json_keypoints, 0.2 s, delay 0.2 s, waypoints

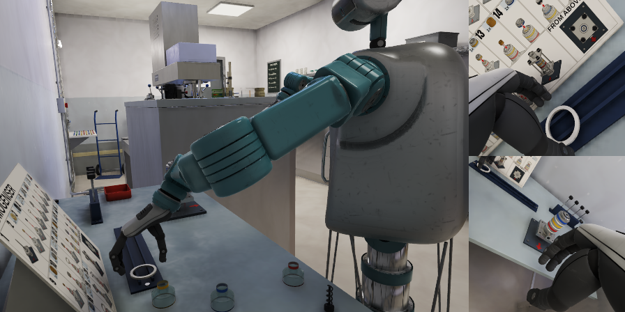R 421 -129 258, 0 0 -100, 71 71 0, 38, tips 14 20 124, 24 73 125, 7 73 125. L 435 457 41, 0 0 -100, -49 -87 0, 75, tips 15 -2 125, 24 -91 125, 6 -92 126. Base. Camera -110 865 393, 56 -81 -18, -82 -57 -3
{"right": {"points": [420.6, -129.0, 377.5, 400.5, -149.2, 257.4, 441.4, -108.0, 257.6], "thumb": [14.4, 20.1, 124.2], "index": [23.8, 73.2, 125.3], "middle": [6.8, 73.0, 125.0]}, "left": {"points": [435.4, 457.4, 161.3, 412.2, 415.5, 41.5, 458.5, 498.1, 41.1], "thumb": [15.2, -2.0, 124.6], "index": [24.1, -91.4, 125.4], "middle": [6.2, -92.0, 125.6]}, "base": [0.0, 0.0, 0.000]}

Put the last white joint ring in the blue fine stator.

{"right": {"points": [420.1, -129.2, 377.8, 399.9, -149.4, 257.7, 440.9, -108.2, 258.0], "thumb": [13.7, 20.7, 124.2], "index": [23.7, 73.2, 125.3]}, "left": {"points": [436.0, 456.4, 152.6, 414.1, 417.1, 32.7, 457.9, 494.9, 32.5], "thumb": [15.2, -5.0, 124.5], "index": [24.0, -87.4, 125.4], "middle": [6.2, -88.0, 125.6]}, "base": [0.5, -0.4, 0.000]}
